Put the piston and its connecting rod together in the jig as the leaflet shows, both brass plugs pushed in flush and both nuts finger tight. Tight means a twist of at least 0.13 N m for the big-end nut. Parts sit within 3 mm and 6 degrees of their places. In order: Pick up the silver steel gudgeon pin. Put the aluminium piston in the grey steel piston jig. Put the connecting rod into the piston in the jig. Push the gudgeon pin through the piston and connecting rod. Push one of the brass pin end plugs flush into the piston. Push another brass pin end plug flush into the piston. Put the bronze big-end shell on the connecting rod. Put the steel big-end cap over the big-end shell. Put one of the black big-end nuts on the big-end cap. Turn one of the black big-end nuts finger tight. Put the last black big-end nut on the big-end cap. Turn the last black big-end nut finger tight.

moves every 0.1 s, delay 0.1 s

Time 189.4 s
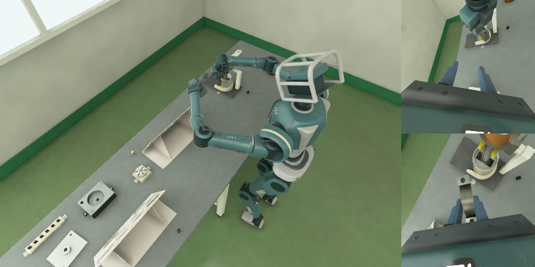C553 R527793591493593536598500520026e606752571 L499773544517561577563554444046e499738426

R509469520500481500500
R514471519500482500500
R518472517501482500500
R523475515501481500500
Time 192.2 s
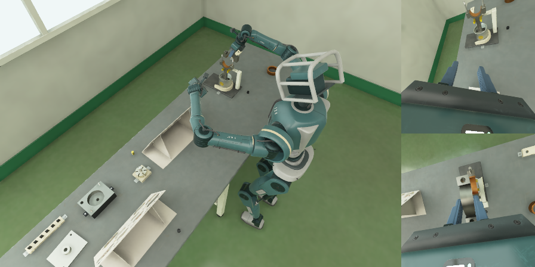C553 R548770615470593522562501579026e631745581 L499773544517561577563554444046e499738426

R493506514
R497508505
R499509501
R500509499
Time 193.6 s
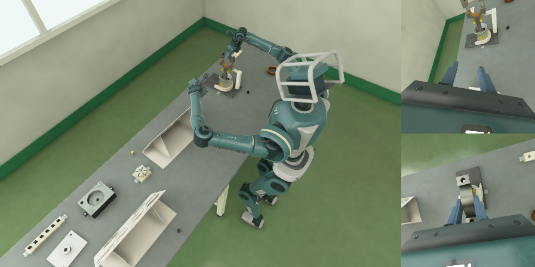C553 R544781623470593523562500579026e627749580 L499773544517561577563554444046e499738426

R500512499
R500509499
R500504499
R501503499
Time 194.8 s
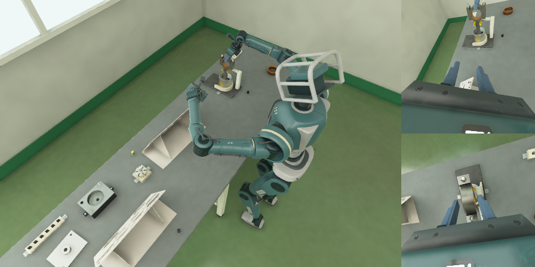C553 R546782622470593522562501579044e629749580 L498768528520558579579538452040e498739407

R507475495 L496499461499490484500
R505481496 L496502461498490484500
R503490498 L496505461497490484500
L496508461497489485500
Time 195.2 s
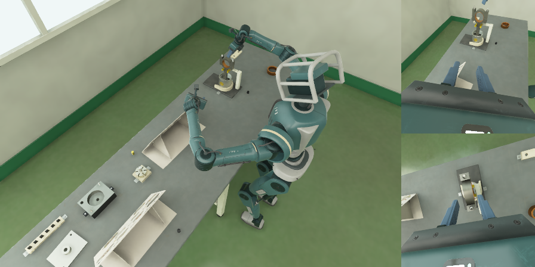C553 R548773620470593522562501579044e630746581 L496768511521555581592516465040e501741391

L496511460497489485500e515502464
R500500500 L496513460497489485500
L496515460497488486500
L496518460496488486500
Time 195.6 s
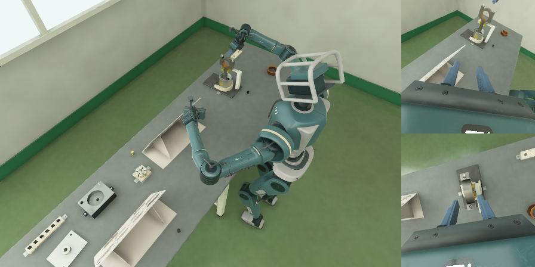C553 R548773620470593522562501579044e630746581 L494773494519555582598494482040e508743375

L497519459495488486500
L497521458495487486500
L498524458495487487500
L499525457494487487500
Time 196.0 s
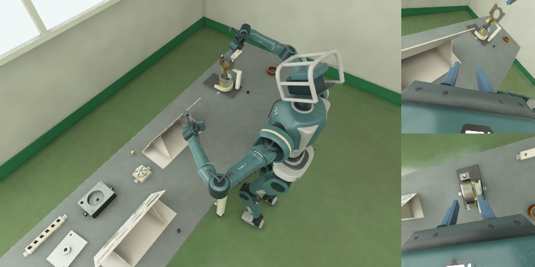C553 R548773620470593522562501579044e630746581 L492781477514557581596473502040e518746362

L500526456494487488500
L500527456494487488500
L501528455493487488500
L502529454493487488500
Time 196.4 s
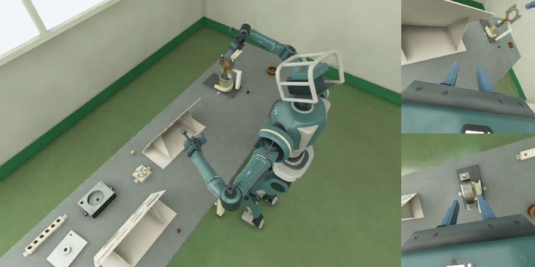C553 R548773620470593522562501579044e630746581 L492792458509562578588458523040e530747351

L502529453493486489500e531503483
L502529452492486489500
L503528452492486490500
L503529451491486490500
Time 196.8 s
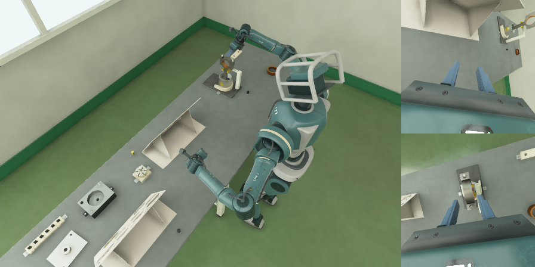C553 R548773620470593522562501579044e630746581 L492804438504570572573449545040e542747344

L504528451491486490500
L503527450491486490500
L503526450491486491500e520496493
L503524451490486492500e517496495
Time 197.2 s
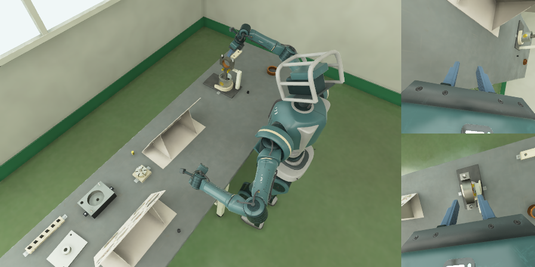C553 R548773620470593522562501579044e630746581 L493815419501577564556447563040e549745341

L501522451490486492500e512494497
R500500500 L500522451489486492500e508493498
L499520453489486493500
L497518453489486493500
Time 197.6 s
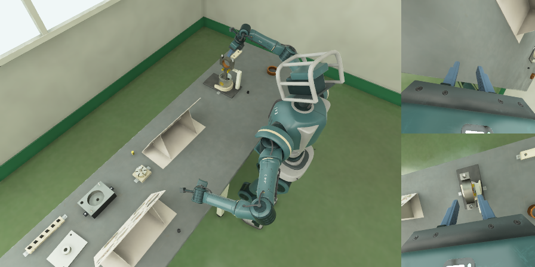C553 R548773620470593522562501579044e630746581 L493824398498586551535452581040e555743339

L495516454489486493500
L492514456488486494500
L488512457488486495500e490497503
L484511458487486495500e486500504
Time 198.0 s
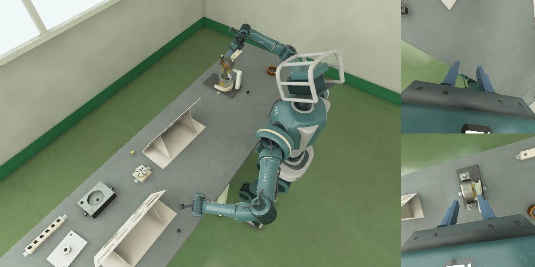C553 R548773620470593522562501579044e630746581 L490832377497594534510467594040e553740340

L479509461487486495500e480502506
L474508464487486495500e476504508
L468507467487487496500
L464506470487488497500
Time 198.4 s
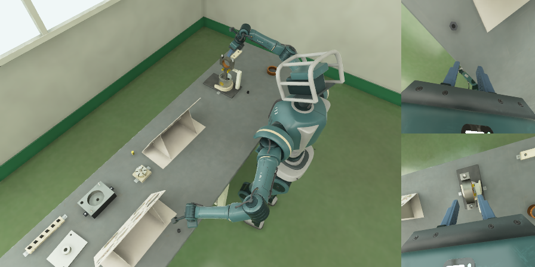C553 R548773620470593522562501579044e630746581 L480836360499599515489485598040e543742344

L467505477489490498500
L473504485492492499500
L484501493
hold
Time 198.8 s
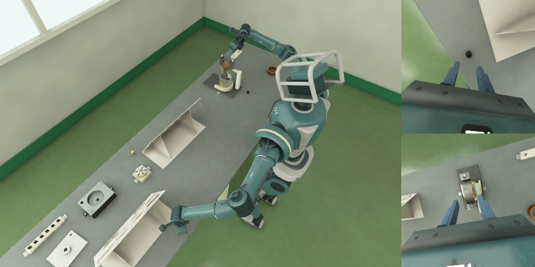C553 R548773620471593522562501579044e630746581 L468838353500600502476498597040e534744349

L500500499
hold
L500501500
L499504500499506500500
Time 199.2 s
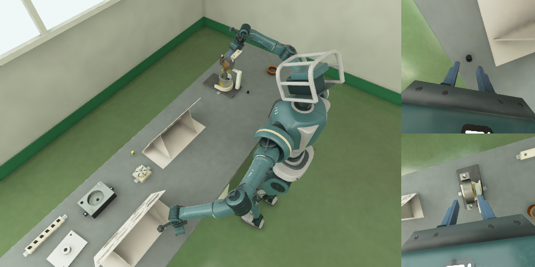C553 R548773620470593522562501579044e630746581 L467838352500600501475499597040e533745349

L499507501499513500500
L499509501500517500500
L499510501500518500500
L499510502500518500500
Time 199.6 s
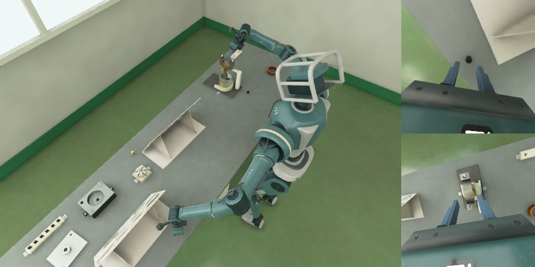C553 R548773620470593522562501579044e630746581 L466840352500600500491500600040e531746351

L500510501499518500500
L500512501499518501500
L499514501500516501500
L499517500500510500500
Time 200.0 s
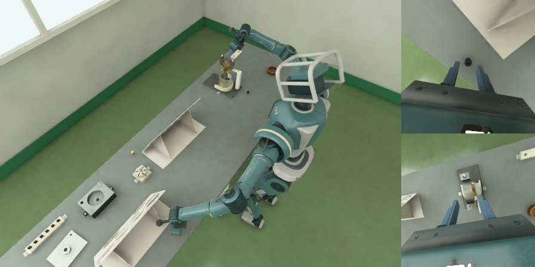C553 R548773620470593522562501579044e630746581 L466846353500600500521500598040e528747353

L499518500
L500512500
hold
hold
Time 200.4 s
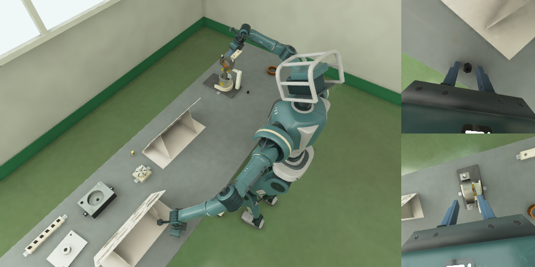C553 R548773620471593522562501579044e630746581 L466852353500600500526500596040e525749355

hold
L499501500
L499501499500500500472
L500501499
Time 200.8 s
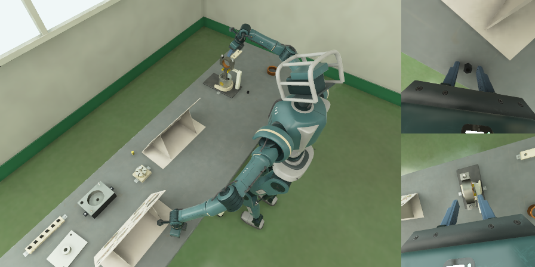C553 R548773620470593522562501579044e630746581 L466852353500600500526500597040e525749355

hold
hold
hold
hold
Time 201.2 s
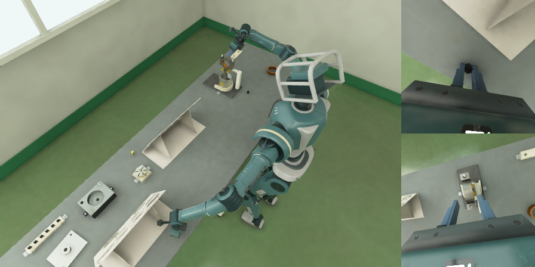C553 R548773620470593522562501579044e630746581 L466852352500600500526500597017e525749355

L500498501
L500489500
L500479500
L502471500
L502467501
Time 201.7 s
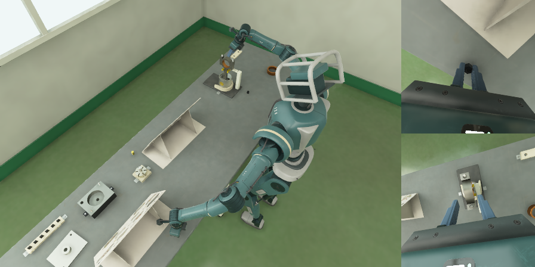C553 R548773620471593522562501579044e630746581 L466848352500600500526500597016e527748353

L505461501e523491485
L509456503e527493484
L515453504
L519453505501500499500
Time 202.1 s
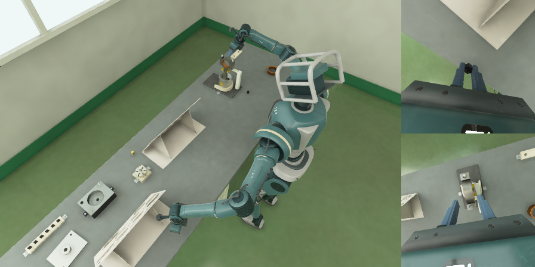C553 R548773620471593522562501579044e630746581 L469828353499600500526501597016e540743345

L523455507
L526457508
L530462510
L533468510
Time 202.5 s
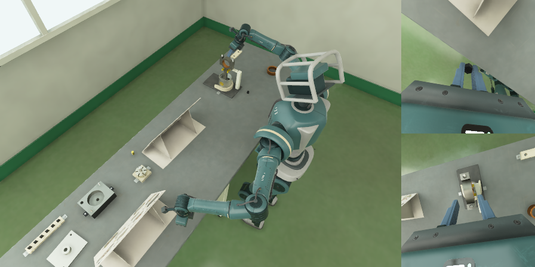C553 R548773620471593522562501579044e630746581 L479809356499600500526500597016e554738340

L530478509e529496494
L523487507e522499496
L513495505e510497499
Le503498500
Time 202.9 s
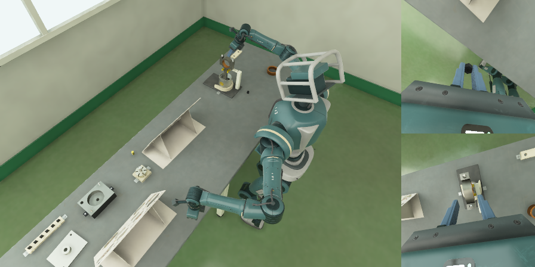C553 R548773620470593522562501579044e630746581 L489801358499600500526500597016e562736338

hold
hold
hold
hold
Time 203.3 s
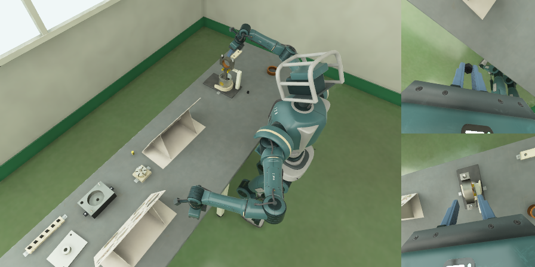C553 R548773620470593522562501579044e630746581 L490801359500600500526500597016e563736338

B499499499
B499495494
L500499500 B497490486
B496484478
B494478471
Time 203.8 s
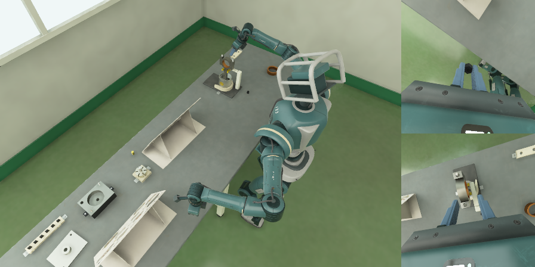C553 R555773623471593523564501577044e634746582 L490801364500600500528500596016e562736341

B493474466
B491470461
B490467456
B489465453
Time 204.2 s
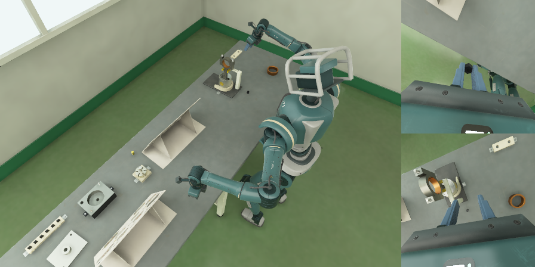C553 R588773638474593526573501569044e663746587 L492801389500600500540500592016e561736358

B489464451
B489464451
B489464451
B489465453
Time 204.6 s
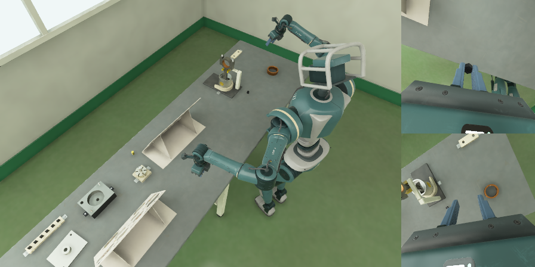C553 R629773649478593530582501557044e696746588 L497801417500600500553500585016e561736376

B490467456
B491470460
B492474465
B494478471
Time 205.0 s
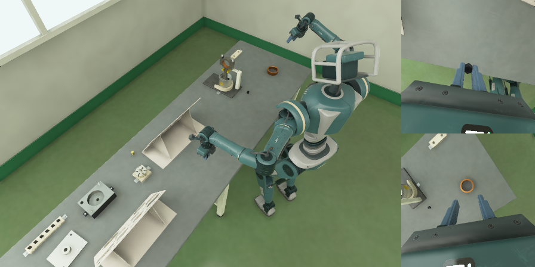C553 R661773654481593532588501548044e718746586 L505801437500600500562500579016e563736388

B496483477
B497489484
B498494492
B502497494
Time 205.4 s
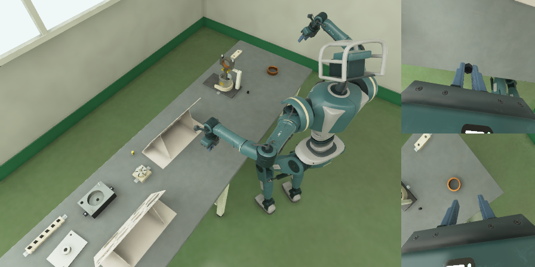C553 R679773655483593533590501543044e733746584 L509801448500600500566500575016e565736397

B508493485
B516486469
R502502503500500500500 B523477453
B528471442
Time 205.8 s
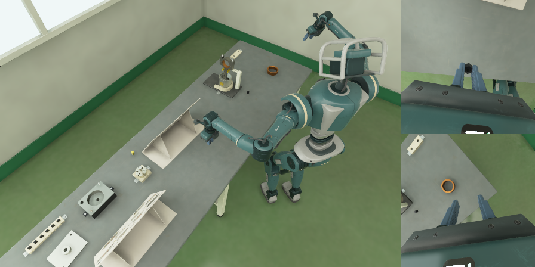C553 R696772661487593535594500535044e745746585 L510801469501600501572499569016e562736414

R501501501 B532467434
B534465429
B535464427
B533465430
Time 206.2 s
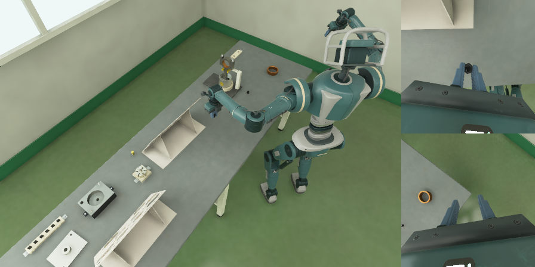C553 R735773669493593536598501518044e767746586 L519801513500600500583500555016e559736444

B530469437
B525474447
B520481460
B512489475
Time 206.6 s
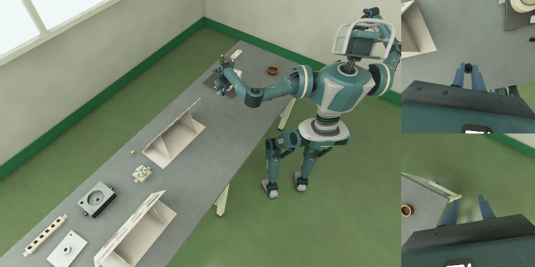C553 R779773671499593537600501499044e797746582 L536801558500600500592500539016e564736487

B505496490
hold
hold
hold
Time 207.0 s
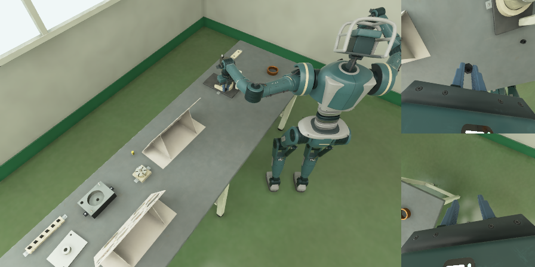C553 R782772670500593537600501498044e800746581 L538801561500600500593500537016e565736491

hold
hold
hold
hold
Le501490501
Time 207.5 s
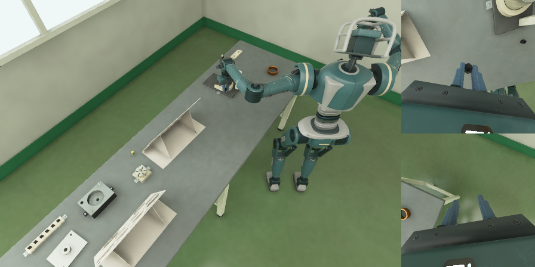C553 R782773670500593537600501497044e800746581 L538801561500600500593500537016e565736491

L500499500e502480503
L500499500e502478505
Le502478507
L499499501e503477507
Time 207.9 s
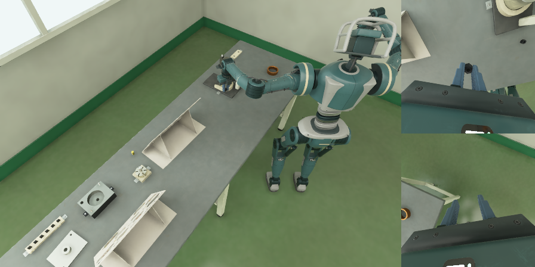C553 R782773670500593537600501497044e800746581 L538801561501600500593499537016e566727493

Le503477509
L500499500500500501500e504478509
L500499501e504478510
Le504479511
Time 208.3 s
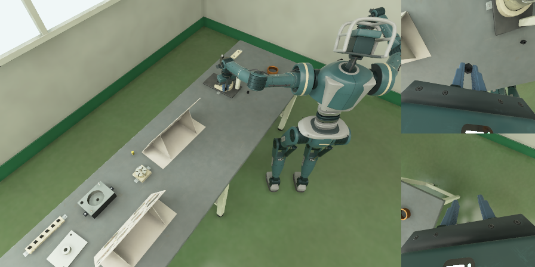C553 R782773670500593537600501497044e800746581 L538801561500600500593500537016e567720496

L501491504500499500500
L503480509501498500500
L505468515500496500500
L506460521500494500500
